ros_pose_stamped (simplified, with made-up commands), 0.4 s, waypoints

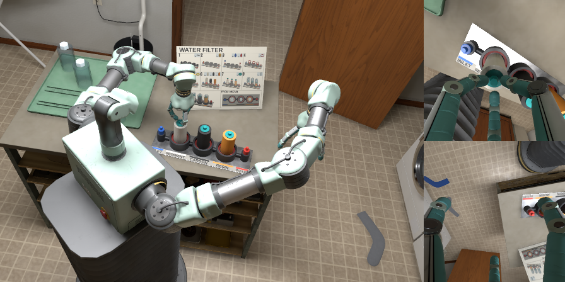R 599 -284 321, 0 0 -100, 0 100 0, 142, tips 0 -82 147, 71 41 147, -71 41 147. L 425 167 171, -1 2 -100, 99 11 -1, 23, tips 0 20 146, 17 -10 147, -17 -10 147. Base. Camera -267 -609 1321, 48 41 -78, 73 -68 9
right_pose: {position: {x: 0.5993, y: -0.2843, z: 0.3209}, orientation: {x: 0.001, y: 1.000, z: 0.000, w: 0.001}}
right_gripper: {position: 0.1421}
right_thumb: {thumb_x: 0.0000, thumb_y: -0.0818, thumb_z: 0.1467}
right_index: {index_x: 0.0707, index_y: 0.0408, index_z: 0.1467}
right_middle: {middle_x: -0.0707, middle_y: 0.0408, middle_z: 0.1467}
left_pose: {position: {x: 0.4247, y: 0.1665, z: 0.1708}, orientation: {x: -0.667, y: -0.745, z: -0.003, w: 0.011}}
left_gripper: {position: 0.0232}
left_thumb: {thumb_x: 0.0000, thumb_y: 0.0196, thumb_z: 0.1465}
left_index: {index_x: 0.0170, index_y: -0.0096, index_z: 0.1465}
left_middle: {middle_x: -0.0173, middle_y: -0.0096, middle_z: 0.1469}
base: {forward: 0.0000, left: 0.0000, turn_left: 0.000}

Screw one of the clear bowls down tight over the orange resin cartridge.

right_pose: {position: {x: 0.5995, y: -0.2843, z: 0.4255}, orientation: {x: 0.001, y: 1.000, z: 0.000, w: 0.001}}
left_pose: {position: {x: 0.4241, y: 0.1667, z: 0.2877}, orientation: {x: -0.667, y: -0.745, z: -0.002, w: 0.011}}
left_gripper: {position: 0.0234}
left_thumb: {thumb_x: 0.0000, thumb_y: 0.0189, thumb_z: 0.1464}
left_index: {index_x: 0.0166, index_y: -0.0094, index_z: 0.1465}
left_middle: {middle_x: -0.0174, middle_y: -0.0095, middle_z: 0.1468}
base: {forward: 0.0001, left: 0.0000, turn_left: 0.000}
